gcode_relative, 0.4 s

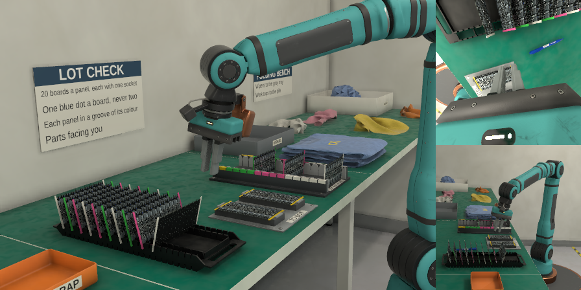R 317 469 138, 18 6 -98, 93 31 19, 14. Camera -524 1111 407, 77 -61 -20, -63 -78 -3

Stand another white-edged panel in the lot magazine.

G91 G1 X-44.7 Y78.9 Z-2.3 A0.6 B-2.1 C-0.1 S13.6
